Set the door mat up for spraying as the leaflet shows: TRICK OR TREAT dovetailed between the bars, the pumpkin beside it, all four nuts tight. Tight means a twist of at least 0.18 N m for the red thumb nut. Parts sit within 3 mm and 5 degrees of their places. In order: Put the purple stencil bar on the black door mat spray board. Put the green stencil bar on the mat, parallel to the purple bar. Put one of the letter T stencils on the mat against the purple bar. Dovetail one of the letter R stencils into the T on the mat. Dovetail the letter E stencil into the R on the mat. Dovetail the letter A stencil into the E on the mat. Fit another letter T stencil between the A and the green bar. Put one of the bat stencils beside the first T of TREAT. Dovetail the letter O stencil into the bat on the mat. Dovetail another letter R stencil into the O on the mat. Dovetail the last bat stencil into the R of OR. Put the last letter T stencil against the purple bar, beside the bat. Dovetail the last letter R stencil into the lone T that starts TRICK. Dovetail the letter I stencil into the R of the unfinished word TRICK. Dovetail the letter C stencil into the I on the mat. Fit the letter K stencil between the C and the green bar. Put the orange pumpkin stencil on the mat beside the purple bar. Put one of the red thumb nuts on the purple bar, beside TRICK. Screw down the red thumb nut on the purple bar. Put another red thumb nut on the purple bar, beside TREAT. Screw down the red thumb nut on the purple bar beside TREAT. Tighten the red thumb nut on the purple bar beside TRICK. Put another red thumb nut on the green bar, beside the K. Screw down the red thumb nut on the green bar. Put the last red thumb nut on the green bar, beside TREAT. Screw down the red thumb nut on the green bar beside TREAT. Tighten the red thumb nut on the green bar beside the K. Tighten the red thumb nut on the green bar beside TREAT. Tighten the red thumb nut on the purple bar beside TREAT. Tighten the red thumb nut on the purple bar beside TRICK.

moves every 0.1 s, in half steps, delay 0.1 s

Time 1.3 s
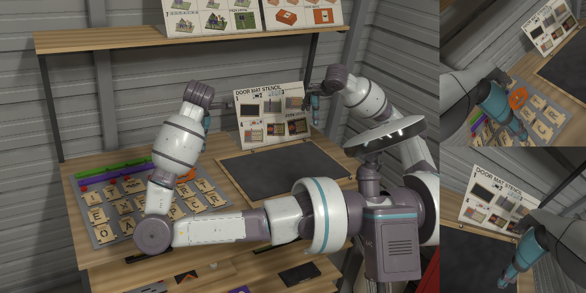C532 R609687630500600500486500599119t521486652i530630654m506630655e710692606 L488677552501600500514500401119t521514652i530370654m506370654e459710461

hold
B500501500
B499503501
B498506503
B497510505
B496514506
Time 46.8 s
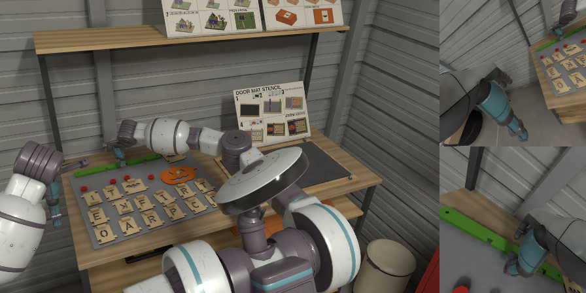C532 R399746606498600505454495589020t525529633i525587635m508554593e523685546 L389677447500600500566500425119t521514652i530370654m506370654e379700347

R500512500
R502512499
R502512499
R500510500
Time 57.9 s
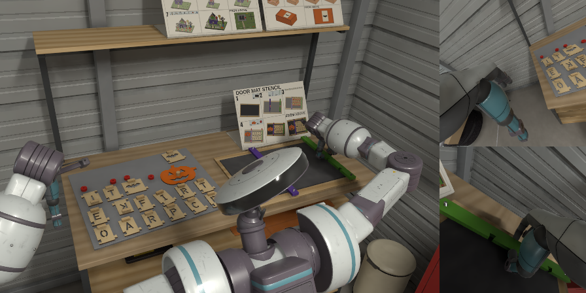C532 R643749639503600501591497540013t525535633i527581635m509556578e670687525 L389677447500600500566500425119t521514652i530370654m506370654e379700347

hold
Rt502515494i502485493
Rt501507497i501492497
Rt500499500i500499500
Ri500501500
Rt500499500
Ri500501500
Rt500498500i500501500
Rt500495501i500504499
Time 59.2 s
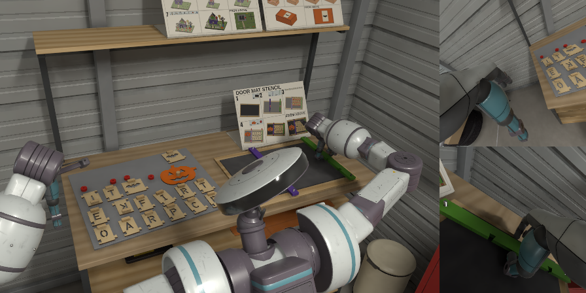C532 R643750639503600501591497540022t524529634i526587635m509555579e670687525 L389677447500600500566500425119t521514652i530370654m506370654e379700347

R500498500m500500504
R500496500t500501500i499500500m500500507
R500494500m500499509
R500488500m500500507
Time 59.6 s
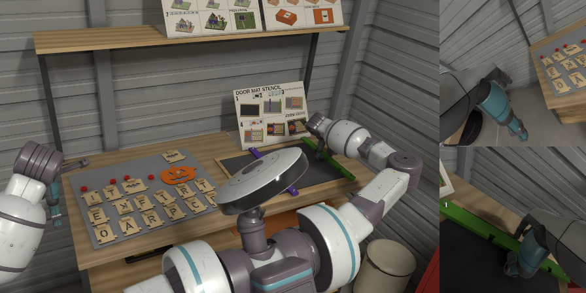C532 R643749639503600501591497540021t524530633i526587635m509554585e670687525 L389677447500600500566500425119t521514652i530370654m506370654e379700347

R500476500m500500505
R500460500m500500503
R500444500m500500502
R499444498
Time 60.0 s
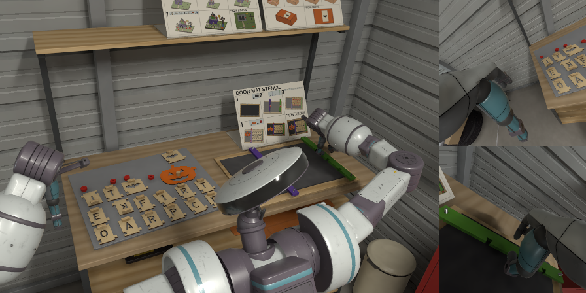C532 R643741639503600501591497540020t524530633i525587635m509554592e670686525 L389677447500600500566500425119t521514652i530370654m506370654e379700347

R500456500m500500501
R500476500
hold
R500498500
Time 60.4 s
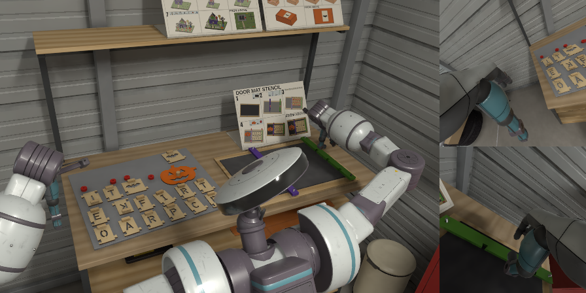C532 R643735639503600501591497540020t524530633i525587635m509554593e670685525 L389677447500600500566500425119t521514652i530370654m506370654e379700347

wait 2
Rt500499502i500502503m500500502
Rt500491511i499511513m499502516
Rt501478519i501527519m498518542
Rt499466517i503536514m497554556
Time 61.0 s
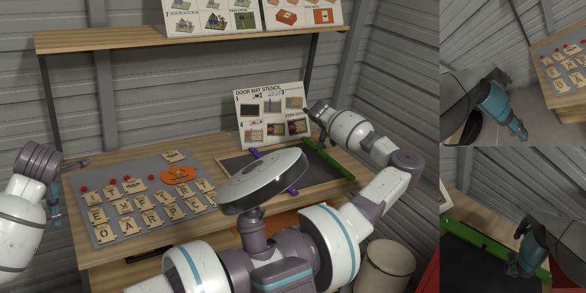C532 R643735639503600501591497540024t524528637i525591641m508554597e670685525 L389677447500600500566500425119t521514652i530370654m506370654e379700347

Rt500467508i506529504m498564542
Rt497478500m499552518
Rm500526502
Rt498496499m500515500
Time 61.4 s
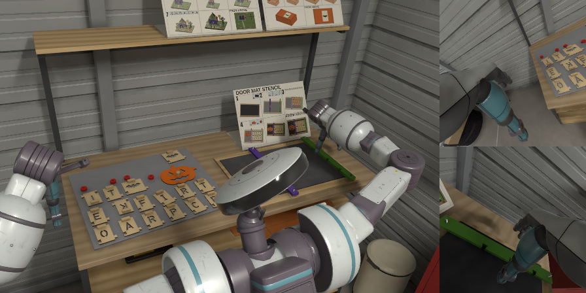C532 R643735639503600501591497540114t523489653i530627654m505620654e670685525 L389677447500600500566500425119t521514652i530370654m506370654e379700347

hold
hold
hold
hold
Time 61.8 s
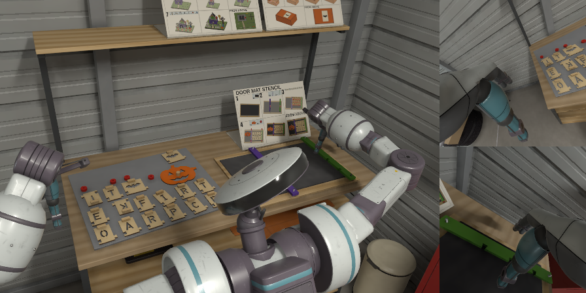C532 R643735639503600501591497540119t522486652i530627654m505630654e670685525 L389677447500600500566500425119t521514652i530370654m506370654e379700347

hold
R489496497500498500500t499506501i500499500m500498500
R476494491500494500500t499510501i500496500m500494500e501492497
R448494480500484500500t500512501i500493500m500491500e502490496
R423498470498476501500t500511500i500494499m500489500
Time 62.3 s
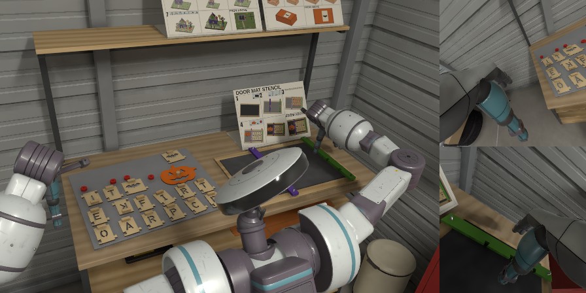C532 R639734638503600501590497544109t521494653i530620656m505627654e670684525 L389677447500600500566500425119t521514652i530370654m506370654e379700347

R408500465498470501500t500511500m500489500
R403502463498468501500t500511500i500495499m500489500
R399500461498468501500t500511500i500493499m500489500
R399502461498470501500t500511500i500491500m500489500e493494507
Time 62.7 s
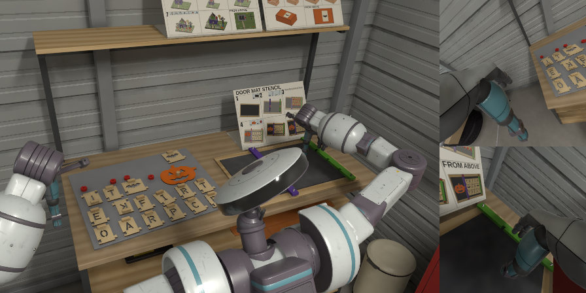C532 R619734630503600501578497563085t522508653i530614655m505613654e671684524 L389677447500600500566500425119t521514652i530370654m506370654e379700348

R399500461498470501500t500511500i500490500m500489500e489486509
R399500461498468501500t500510500i500490500m500489500e489486509
R396502460498468501500t500509500i500489500m500489500
R399500461497468502500t500508500i500489500m500489500
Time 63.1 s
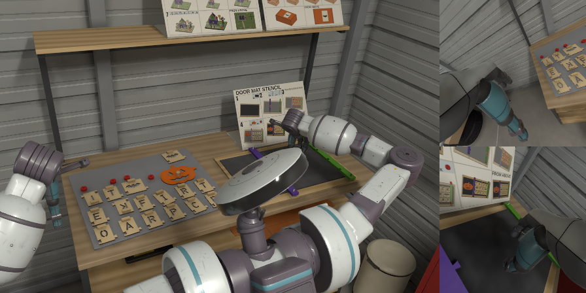C532 R597734622503600502561497579059t522521653i530601655m505599654e669682526 L389677447500600500566500425119t521514652i530370654m506370654e379700348

R400500463497468502500t500508500i500489500m500489500
R400500463499468503500t500508500i500489500m500489500e475482520
R397502462499468503500t500509500i500489500m500490500
R396500460498468501500t500507500i500495500m500495500
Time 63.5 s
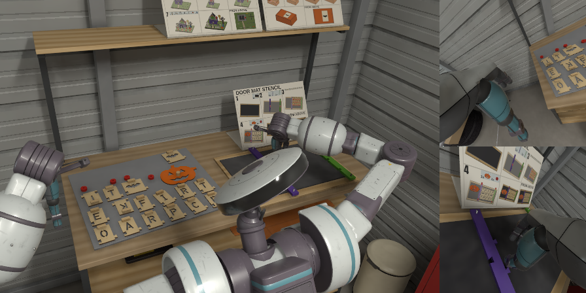C532 R575734613502600502541498591035t521530653i530587655m506585654e664680530 L389677447500600500566500425119t521514652i530370654m506370654e379700348

R399502461498468501500t500503500i500494500m500496500
R400500463498468501500t500499500i500498500m500499500e466484525
R400502463498468504500t500504499i500495499m500497500e462480526
R399500461498468504500t500501500i500499500m500499500e456480527
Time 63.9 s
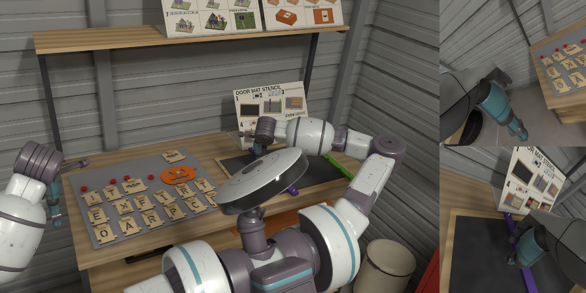C532 R552734605502600501518498598026t521534653i529581655m506580654e656677536 L389677447500600500566500425119t521514652i530370654m506370654e379700347

R399500461498468501500t500502500i500498500e452482529
R400500463498468501500t500506499i500495499m500498499e446486531
R398500464499470503500t500501500i501500500m500501500e448488530
R400502463499470503500t500499500i500502500e445488529
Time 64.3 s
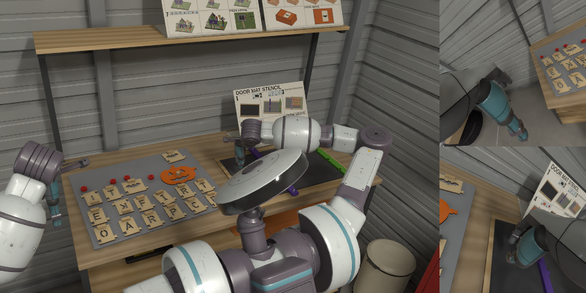C532 R530734597502600501494500600018t522539653i529577654m506578654e645672543 L389677447500600500566500425119t521514652i530370654m506370654e379700347

R399500461499468503500e444486527
R400500463498468501500e441486527
R398500464498468501500e437490527
R400500463499468503500e436496525
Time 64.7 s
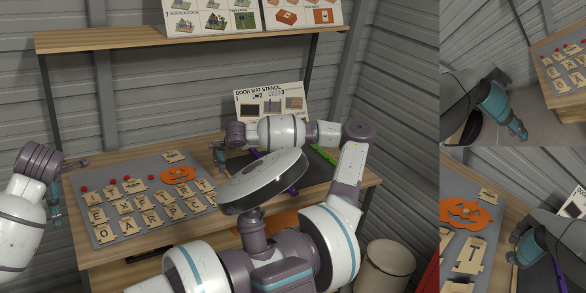C532 R508734588501600500471500596023t521536653i529580654m506580654e632669549 L389677447500600500566500425119t521514652i530370654m506370654e379700347

R412504467499472503500e444494520
R432510476499478503500
R458520486499486503500
R482528494
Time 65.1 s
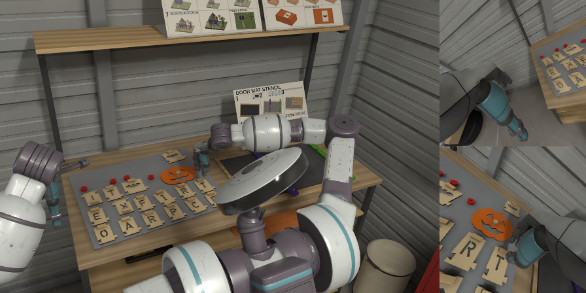C532 R491735582501600500453500588023t521536653i529580654m506580654e619668554 L389677447500600500566500425119t521514652i530370654m506370654e379700347

R497520499
R500506500
hold
hold
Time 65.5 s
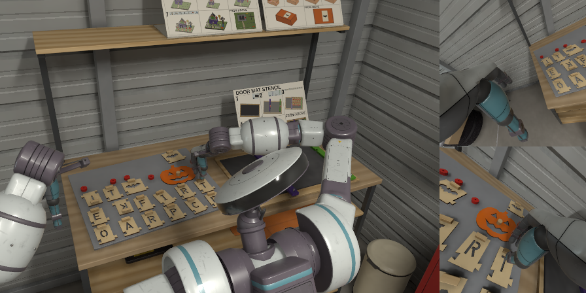C532 R489739582500600500452500588023t521536653i529580654m506580654e617670555 L389677447500600500566500425119t521514652i530370654m506370654e379700348

R498514501
R498530501
R498536501
R501532502e497506502
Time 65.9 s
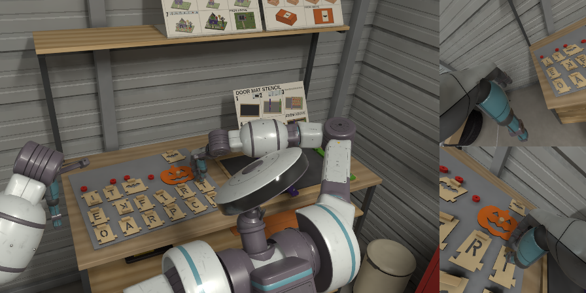C532 R489743582500600500452500588023t521536653i529580654m506580654e617672556 L389677447500600500566500425119t521514652i530370654m506370654e379700347

R502518499e496500500
Re500500500
R500504500t500502500i500497500m500497500
Rt500503501i500496500m500495500
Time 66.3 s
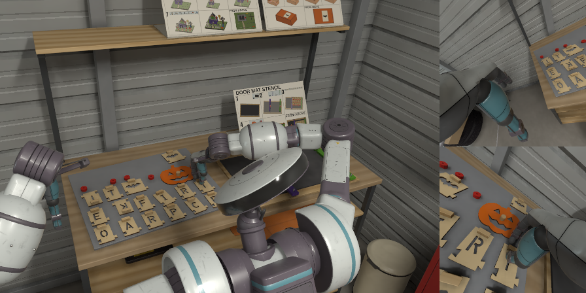C532 R489745582500600500452500588022t521537653i529580654m506580654e617673556 L389677447500600500566500425119t521514652i530370654m506370654e379700347

Ri500496500
Rt500504500i500495500m500495500
Rt500506500i500495500m500495500
Rt500507499i500495500m500498500
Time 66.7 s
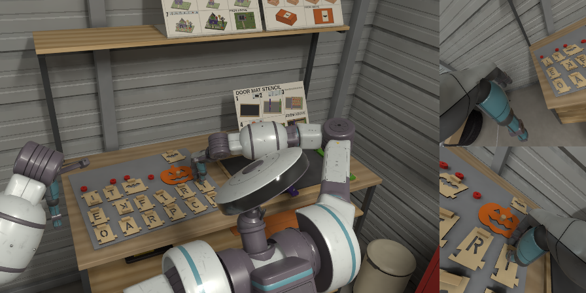C532 R489745581500600500452500588015t521539654i529575655m506574655e617673556 L389677447500600500566500425119t521514652i530370654m506370654e379700347

Ri501500500m500501500
Rt500507500i500501500
Rt500501500i500499500m500499500
Rt501509497i500491497m500495498
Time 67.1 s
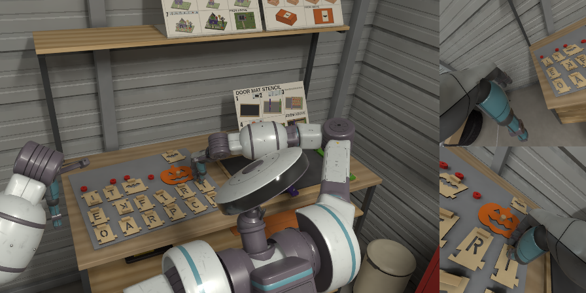C532 R489745582500600500452500588010t521544654i530574655m505575655e617673556 L389677447500600500566500425119t521514652i530370654m506370654e379700347

Rt502517493i500484495m501492497
Rt503525490i499481493m501490496
R500498500
R500484500
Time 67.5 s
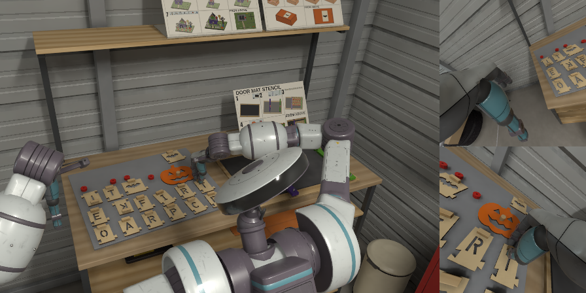C532 R489745582500600500452500588006t521545653i530571655m506572654e617673556 L389677447500600500566500425119t521514652i530370654m506370654e379700347

R504460502
R513436502
R534436505e533474482
R561454512499502498500e558486476
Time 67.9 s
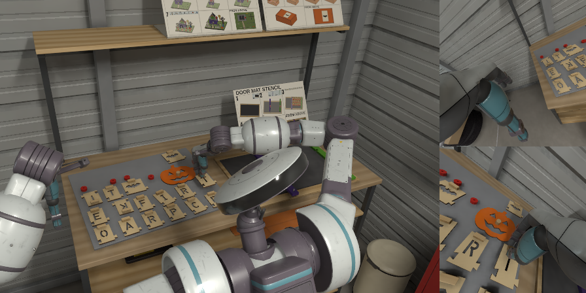C532 R491736582500600500452500588006t521545653i529571655m506572654e619670555 L389677447500600500566500425119t521514652i530370654m506370654e379700347

R583474517e578504471
R597490520500502500500e590512464
R603500519500502500500e594520459
R603500519499504498500e589526457
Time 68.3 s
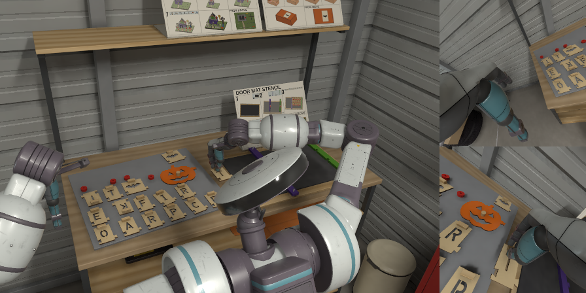C532 R510731586500600500453500589006t521545653i529571655m506572654e634670548 L389677447500600500566500425119t521514652i530370654m506370654e379701347

R601498520e584522453
R600500521e580526451
R600500521500502500500e580528447
R601500520e574532445
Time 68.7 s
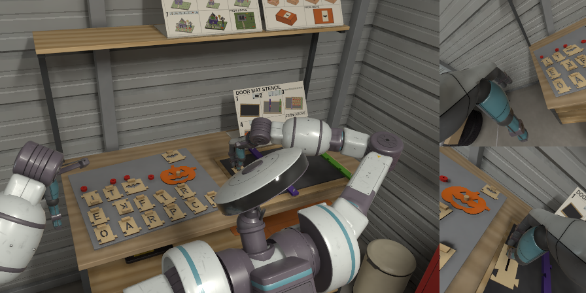C532 R532731590500600500455500589006t521545653i529571655m506572654e654675538 L389677447500600500566500425119t521514652i530370654m506370654e379701347

R603498519499502498500e569530444
R601500520497504499500e564538444
R601500520e562546444
R601500520e558540441
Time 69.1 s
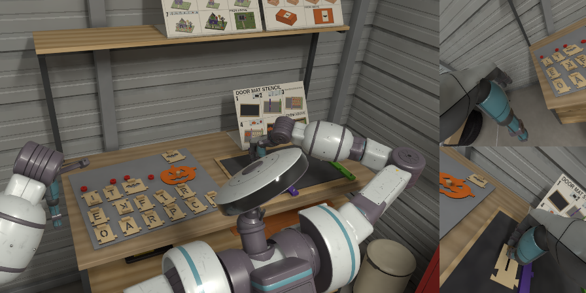C532 R554731594500600499457501590006t521545653i529571655m506572654e669683525 L389677447500600500566500425119t521514652i530370654m506370654e379701348

R601500520502502499500
R601500520
R593510518499502498500
R578524516
